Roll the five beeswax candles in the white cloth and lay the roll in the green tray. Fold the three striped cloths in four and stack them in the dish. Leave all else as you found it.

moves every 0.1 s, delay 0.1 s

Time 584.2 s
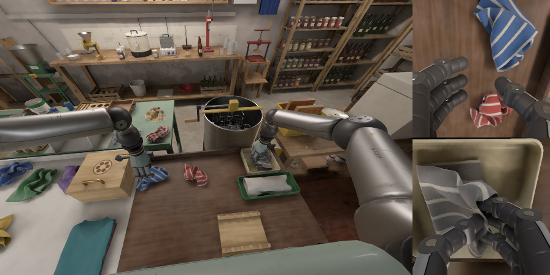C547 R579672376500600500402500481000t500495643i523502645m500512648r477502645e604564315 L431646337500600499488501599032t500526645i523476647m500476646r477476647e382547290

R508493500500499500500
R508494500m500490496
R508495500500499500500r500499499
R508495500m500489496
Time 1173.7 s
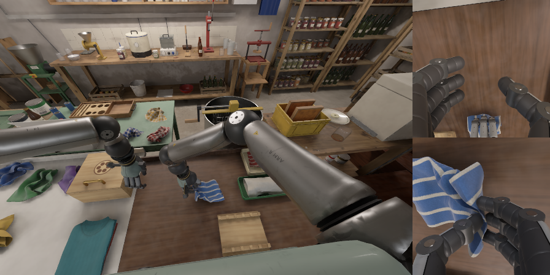C547 R482678328520598502403520488001t500493643i523504644m500511647r477504644e527565321 L426647326500600500506500600040t500530645i523472647m500472647r477472647e375549281

R492507498500500503500
R492507498500500504500
R492507498500500505500
R492508498499500507500
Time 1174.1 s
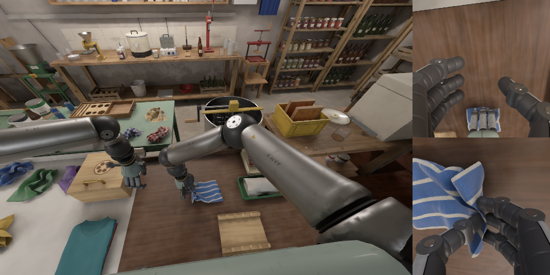C547 R478682327515599502402515488001t500493643i523504644m500511647r477504644e527568320 L426647326501600500506500600040t500530645i523472647m500472647r477472647e375549281

R492508498499500508500e512511503
R493507497499500508500
R495506498499500507500
R496503499499500506500
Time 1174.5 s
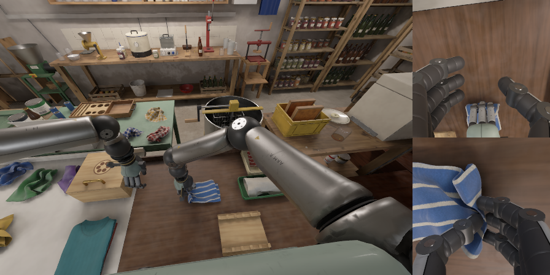C547 R474685327504600500401504488001t500493643i523504644m500512647r477504644e532571321 L426646326501600500506500600040t500530645i523472647m500472647r477472647e375549281

R497502498500500504500
R499501498500500502500
hold
hold
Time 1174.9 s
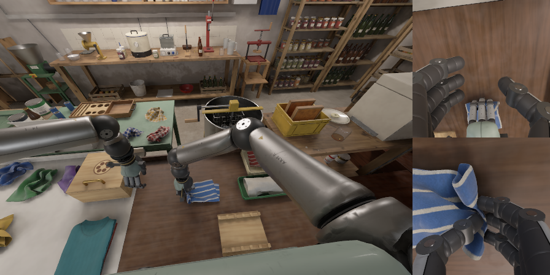C547 R473686327499600500401499488001t500493643i523504644m500512647r477504644e534571322 L426646326501600500506500600040t500530645i523472647m500472647r477472647e375549281

hold
hold
hold
hold
R502500499
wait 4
R501499499500500501500
R500497499
R499496499500500502500
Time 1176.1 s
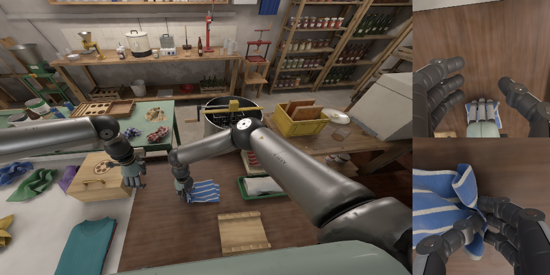C547 R473686327499600500401499488001t500493643i523504644m500512647r477504644e535571322 L426646326501600500506500600040t500530645i523472647m500472647r477472647e375549281

R498496499500500502500
R498495499500500502500
R498494499500500503500
R498494499500500504500
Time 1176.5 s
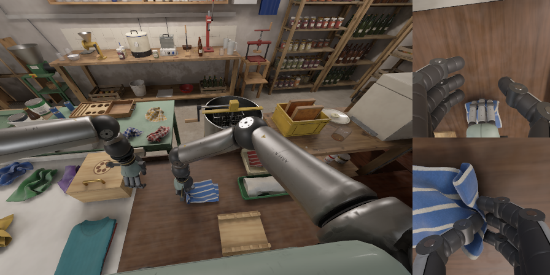C547 R472684327496600499401496488001t500493643i523504644m500512647r477504644e537570323 L426646326501600500506500600040t500530645i523472647m500472647r477472647e375549281

R497496498500500504500
R497498499500500504500
R497501499499500505500
R499503499
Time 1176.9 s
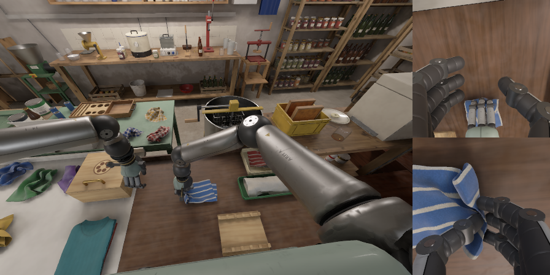C547 R470683327490599499401490488001t500493643i523504644m500512647r477504644e540571324 L426646326501600500506500600040t500530645i523472647m500472647r477472647e375549281

R502504499500500502500
R504504499
R505504499500500499500
R505503499
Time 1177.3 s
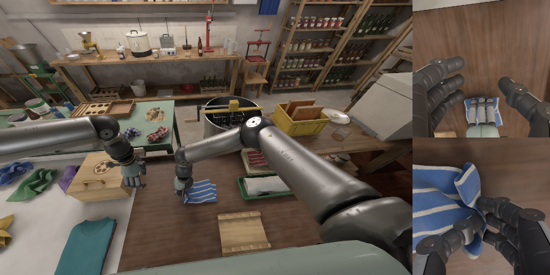C547 R470685327487599499402487488001t500493643i523504644m500512647r477504644e541572324 L426646326501600500506500600040t500530645i523472647m500472647r477472647e375549281

R505503499500500498500
R505503499501500497500
R504503499501500496500
R504502500501500495500
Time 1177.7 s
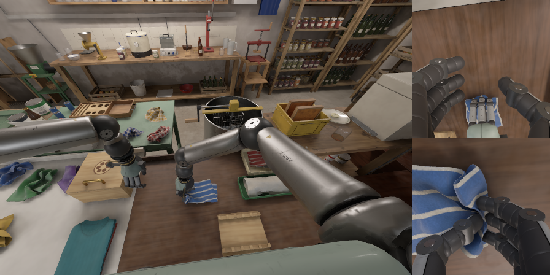C547 R472686326491600499401491488001t500493643i523504644m500512647r477504644e539573323 L426646326500600500506500600040t500530645i523472647m500472647r477472647e375549281

R505501500501500495500
R504501500501500496500
R504501500500500497500
R503501500500500498500
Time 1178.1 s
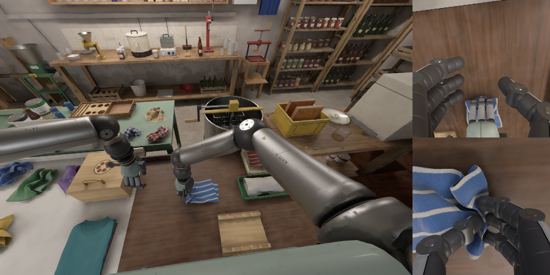C547 R473687327498600500401498488001t500493643i523504644m500512647r477504644e536573322 L426646326501600500506500600040t500530645i523472647m500472647r477472647e375549281

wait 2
R502501499
Ri500498500
R500501499t500504498i500501500m500493497r500501500
R498501499t500499500i500504501m500496498r500504501
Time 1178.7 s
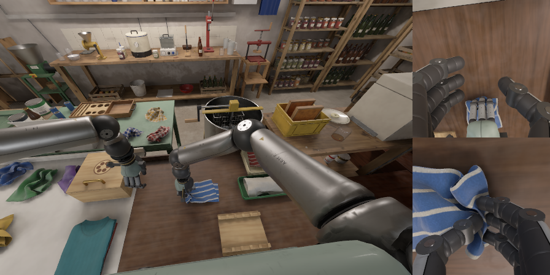C547 R473687327499600500401499488001t500493643i523504645m500512647r477504644e535573322 L426646326501600500506500600040t500530645i523472647m500472647r477472647e375549281

R497501499t500491502i500510502m500503499r500510502
R497500499t500494502i500506502m500500499r500507502
R497500498t500490502i500508501m500504500r500508501
R497500498t500493502i500503501m500501501r500503501
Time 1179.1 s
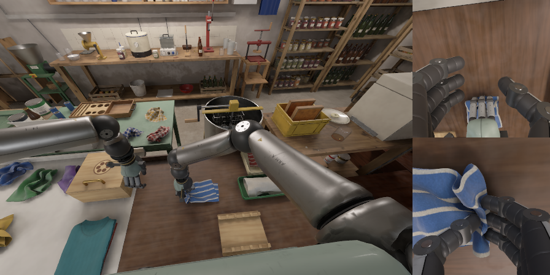C547 R472687327499600500401499488007t500488644i523511646m500512646r477512646e533573321 L426646326501600500506500600040t500530645i523472647m500472647r477472647e375549281

R498500499t500489501i500505500m500505500r500505500
R498500499t500492501i500502500m500502500r500502500
R498500499t500490501i500505500m500505500r500504500
R498500499t500493501i500502500m500502500r500502500
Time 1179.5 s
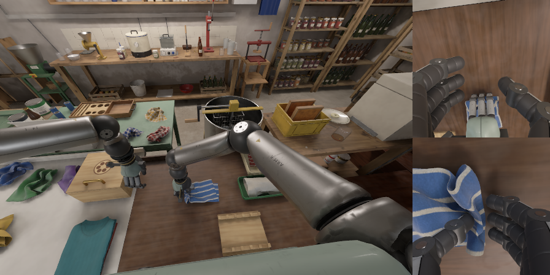C547 R470687327499600500401499488018t500480645i523515647m500516646r477516646e532573321 L426646326501600500506500600040t500530645i523472647m500472647r477472647e375549281

R498500499t500491500i500505500m500505500r500505500
R498500498t500494500i500503500m500502500r500503500
R498500498t500491500i500506500m500505500r500506500
R498500499t500494500i500503500r500503500
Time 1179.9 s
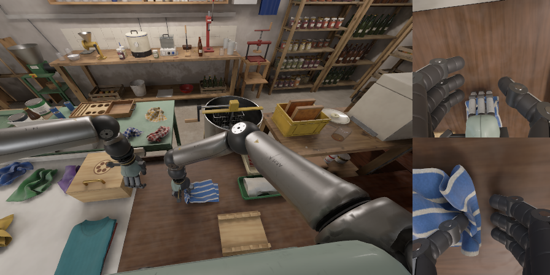C547 R469687326499600500401499488028t500474645i523520647m500520647r477520647e530574320 L426646326501600500506500600040t500530645i523472647m500472647r477472647e375549281

R498499499t500492500i500506500m500506500r500506500
R498499499i500504500r500504500
R497500499t500492500i500506500m500506500r500506500
R497500499t500495500
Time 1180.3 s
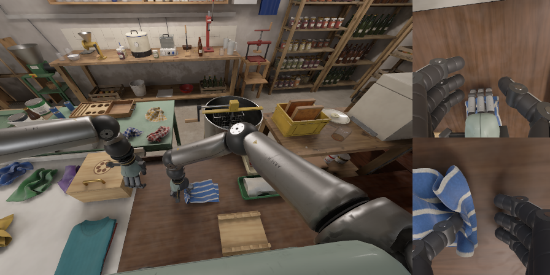C547 R467687326499600500401499488041t500467645i523525647m500525647r477525647e529574319 L426646326501600500506500600040t500530645i523472647m500472647r477472647e375549281

R498499499t500493500i500506500m500506500r500506500
R499499499t500491500i500508500m500508500r500508500
Rt500488499i500511500m500511500r500511500
Rt500488499
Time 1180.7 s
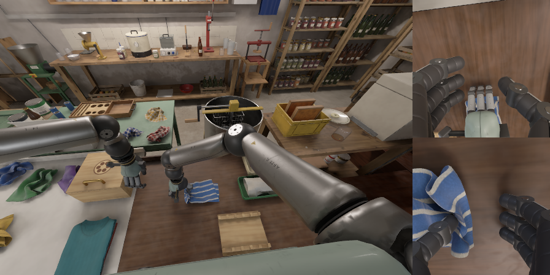C547 R466687326499600500401499488055t500460645i523532647m500532647r477532647e528574319 L426646326501600500506500600040t500530645i523472647m500472647r477472647e375549281

Ri500506500m500506500r500506500
Rt500500501i500503500r500503500
Rt500505501
Rt500507501m500501500
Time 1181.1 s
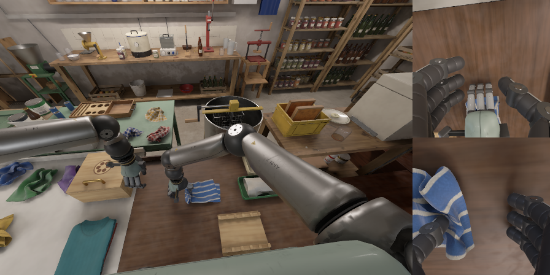C547 R466687326499600500401499488070t500452644i523539647m500539647r477539647e528574319 L426646326501600500506500600040t500530645i523472647m500472647r477472647e375549281

hold
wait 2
R501500499t500502500
R501499499i500498500m500498500r500498500
Rt500505500i500496500m500496500r500496500
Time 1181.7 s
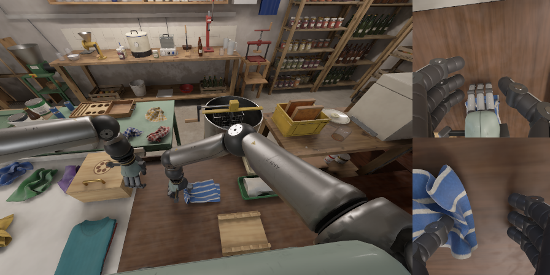C547 R466687326499600500401499488065t500458645i523540647m500540647r477540647e528574319 L426646326501600500506500600040t500530645i523472647m500472647r477472647e375549281

R502499499t500504500i500498500m500498500r500498500
R503499499t500501500
R503498499t500501500
R503497499t500505500i500497500m500497500r500497500
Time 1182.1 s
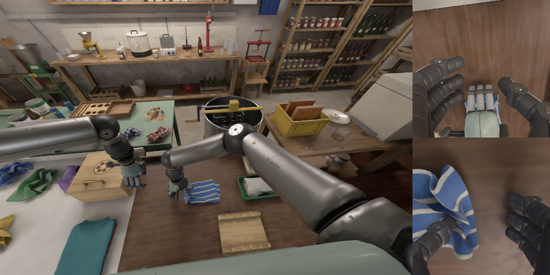C547 R467687326499600500401499488059t500461645i523537647m500537647r477537647e529574319 L426646326501600500506500600040t500530645i523472647m500472647r477472647e375549281

R504496500t500501500i500499500m500499500r500499500
R504496500t500503500i500498500m500498500r500498500
R504496499t500499500i500500499m500500499r500500499
R504496499i500500499m500500499r500500499
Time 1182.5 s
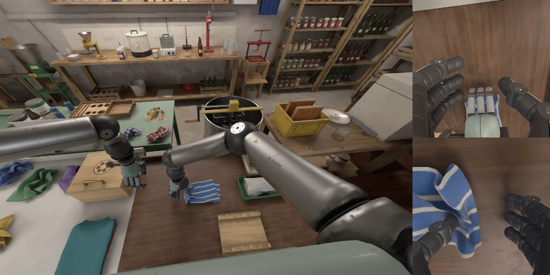C547 R468686326499600500401499488056t500463645i523536647m500536647r477536647e530573320 L426646326501600500506500600040t500530645i523472647m500472647r477472647e375549281

R505497500t500502500i500498500m500498500r500498500
R505497499t500506500i500495501m500495501r500495501
R505497499t500509500i500491501m500491501r500491501
R505498500t500512500i500489500m500489500r500489500
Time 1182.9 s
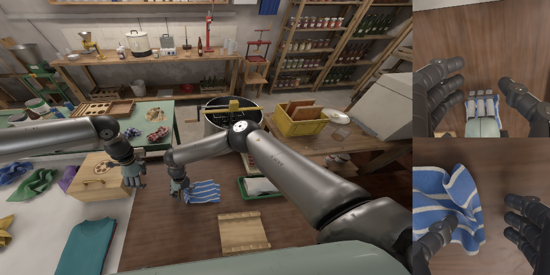C547 R469685326499600500401499488051t500465645i523533647m500533647r477533647e532572321 L426646326501600500506500600040t500530645i523472647m500472647r477472647e375549281

R505499500t500503499i500498499m500498499r500498499
R505499499t500508498i500496499m500496499r500496499
R505498499t500502500i500498500m500498500r500498500
R505498499t500502500i500499500m500499500r500499500
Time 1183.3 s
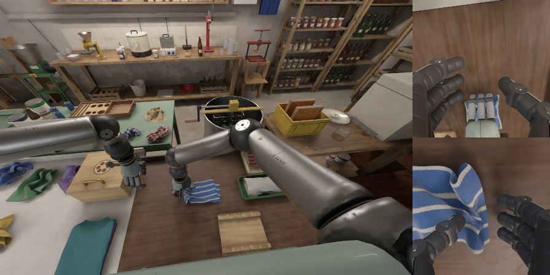C547 R471685326499600500401499488037t500473644i523527646m500527646r477527646e534572322 L426646326501600500506500600040t500530645i523472647m500472647r477472647e375549281

R505499500t500506499i500497500m500497500r500497500
R505500500t500502500i500498500m500498500r500498500
R505500499t500502500i500499500m500499500r500499500
R505500499t500505499i500497500m500497500r500497500
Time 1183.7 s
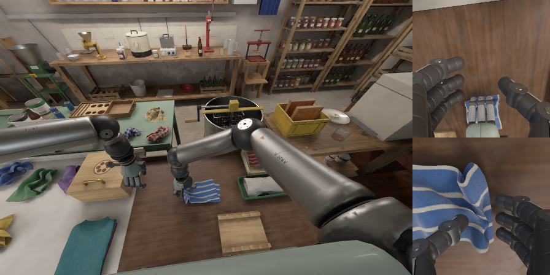C547 R473684327499600500401499488030t500476644i523524646m500524646r477524646e535572322 L426646326501600500506500600040t500530645i523472647m500472647r477472647e375549281

R505500500t500501500
R505501500t500503500i500496500m500496500r500496500
R504501499t500503501i500496500m500496500r500496500
R504502499i500496500m500496500r500496500
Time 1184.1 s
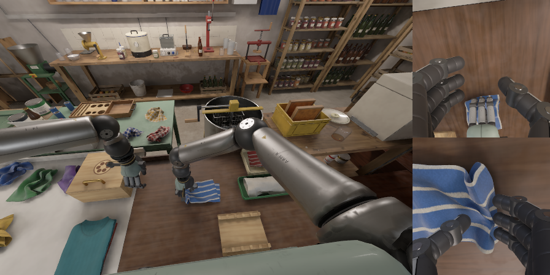C547 R474685327499600500401499488025t500478644i523521646m500521646r477521646e537572322 L426646326501600500506500600040t500530645i523472647m500472647r477472647e375549281

R503502499t500499500i500501500m500501500r500501500
R502503499t500504499i500497500m500497500r500497500
Rt500501500i500499500m500499500r500499500
R501501499t500501500i500499500m500499500r500499500
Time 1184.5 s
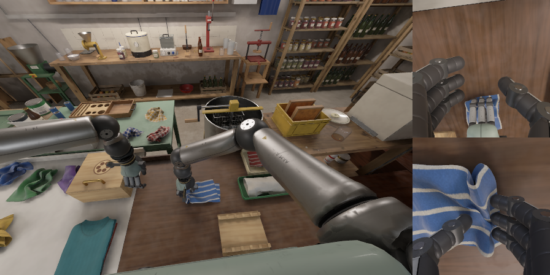C547 R475687327499600500401499488021t500481644i523519646m500519646r477519646e537573322 L426646326501600500506500600040t500530645i523472647m500472647r477472647e375549281

R501501499t500505498i500498499m500498499r500498499
Rt500510497i500495499m500495499r500495499
Rt500511496i500494498m500494498r500494498
hold
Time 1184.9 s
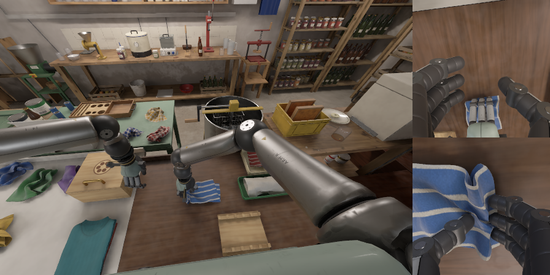C547 R475687327499600500401499488012t500486643i523516646m500516646r477516646e537573322 L426646326501600500506500600040t500530645i523472647m500472647r477472647e375549281

Rt500505499r500497500
Rt500500501i500500501m500499501r500500501
Rt500497502i500501501m500501501r500501501
Rt500496502r500501501
Rt500496502i500501501
Rm500501501r500501501
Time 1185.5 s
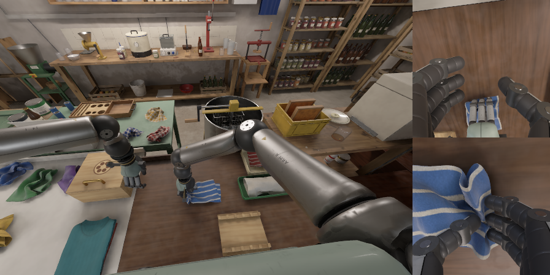C547 R475687327499600500401499488008t500488643i523513646m500514646r477514646e537573322 L426646326501600500506500600040t500530645i523472647m500472647r477472647e375549281

Rt500497502
hold
R501501500
R501502500
R501502499
R501502499
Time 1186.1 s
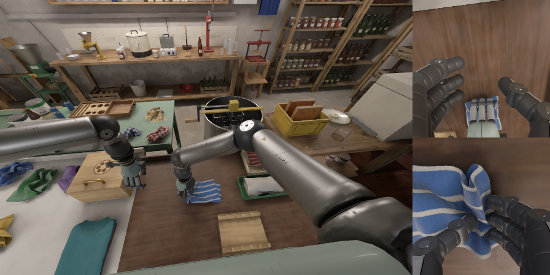C547 R475687327499600500401499488011t500486644i523514646m500515647r477514646e537574322 L426646326501600500506500600040t500530645i523472647m500472647r477472647e375549281

hold
hold
R501502499
hold
hold
Rt500499500
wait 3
R500502498t500497501i500502501m500501500r500502501
R499502498t500495501i500504501m500503500r500504501
R499502498t500493501i500506501m500505500r500506501
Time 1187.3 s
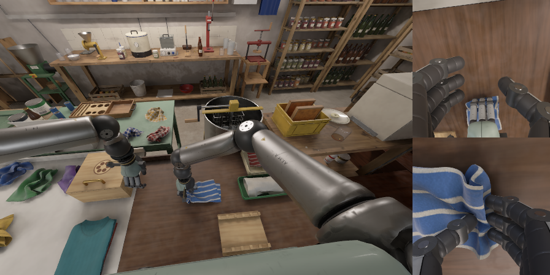C547 R474688327499600500401499488012t500485644i523514646m500515647r477514646e536574322 L426646326500600500506500600040t500530645i523472647m500472647r477472647e375549281

R498502499t500495501i500504500m500503500r500504500
R498502499t500491501i500507500m500505500r500507500
R499502498t500494501i500505500m500502500r500505500
R499502499t500490501i500508500m500505500r500508500
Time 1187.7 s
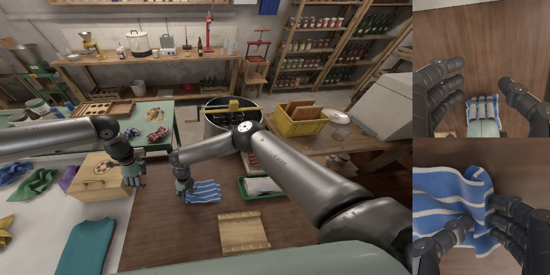C547 R473688327499600500401499488021t500481644i523519646m500519646r477519646e535574322 L426646326501600500506500600040t500530645i523472647m500472647r477472647e375549281

R499502499t500492501i500505500m500502500r500505500
Rt500489500i500508500m500505500r500508500
R500502499t500491500m500503500r500505500
R500502499t500489500i500508500m500506500r500507500
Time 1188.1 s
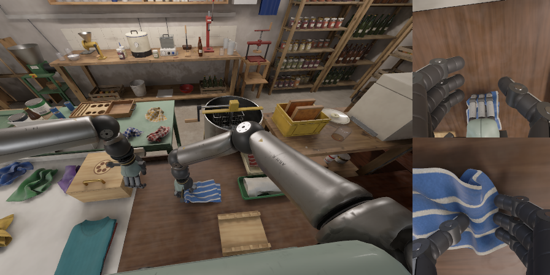C547 R472688327499600500401499488031t500474644i523525646m500523646r477525646e534574321 L426646326501600500506500600040t500530645i523472647m500472647r477472647e375549281

R499502498t500490501i500506501m500506500r500506500
R499502498t500490501i500507501m500508500r500507500
R499502499t500490501i500508501m500509501r500508501
R499502499t500491501
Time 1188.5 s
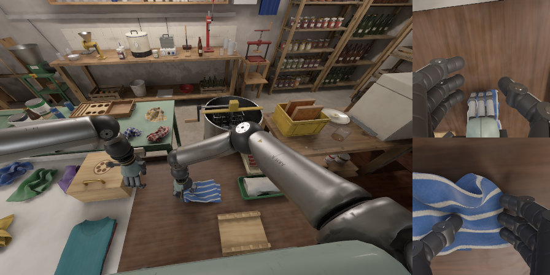C547 R472688327499600500401499488045t500467644i523530646m500529646r477531646e533574321 L426646326500600500506500600040t500530645i523472647m500472647r477472647e375549281

R499502498t500491500i500509500m500508500r500507500
R498502498t500493500m500507500r500505500
Rt500492500i500509500m500509500r500507500
R498502499r500503500
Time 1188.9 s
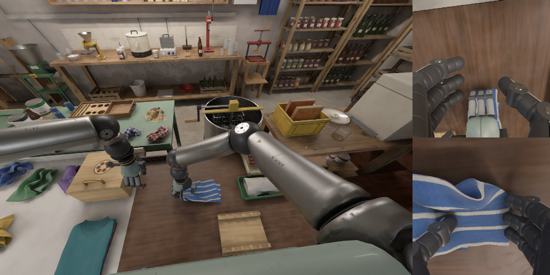C547 R470688327499600500401499488059t500460644i523536646m500536646r477538646e532575321 L426646326500600500506500600040t500530645i523472647m500472647r477472647e375549281

Rt500493501i500508501m500502500r500501500
R499501499i500499500m500499500r500498500
R499502499i500499500m500501500r500499500
R499502499i500498500m500501500
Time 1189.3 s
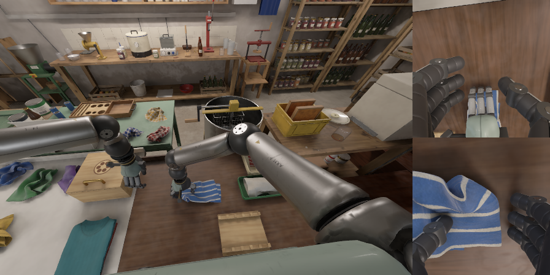C547 R469688327500600500401500488067t500455645i523542646m500539646r477539647e531575320 L426646326501600500506500600040t500530645i523472647m500472647r477472647e375549281

Rt500499500m500501500
Rt500501500
R501502499t500502500i500499500
Rt500503500
Rt500504500i500499501
Rt500505500i500498501
Rt500505500
